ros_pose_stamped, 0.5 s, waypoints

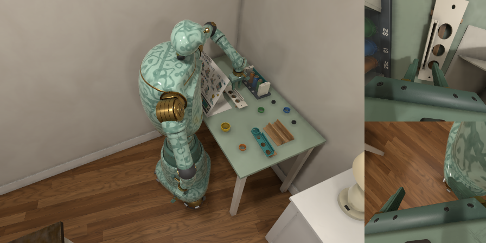R 22 -298 480, -41 -5 -91, 20 97 -15, 110. L 328 397 825, 0 -1 -100, -82 -57 0, 36. Base. Camera 308 -869 1956, -20 61 -77, 97 21 -8
right_pose: {position: {x: 0.0222, y: -0.2984, z: 0.4801}, orientation: {x: -0.113, y: -0.971, z: 0.051, w: 0.203}}
right_gripper: {position: 0.1100}
left_pose: {position: {x: 0.3276, y: 0.3965, z: 0.8246}, orientation: {x: 0.885, y: -0.466, z: 0.002, w: 0.002}}
left_gripper: {position: 0.0359}
base: {forward: 0.0000, left: 0.0000, turn_left: 0.000}

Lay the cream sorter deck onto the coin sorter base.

right_pose: {position: {x: 0.0222, y: -0.2983, z: 0.4801}, orientation: {x: -0.113, y: -0.971, z: 0.051, w: 0.203}}
left_pose: {position: {x: 0.3282, y: 0.3953, z: 0.7918}, orientation: {x: 0.885, y: -0.466, z: -0.004, w: 0.001}}
base: {forward: -0.0001, left: 0.0002, turn_left: 0.000}
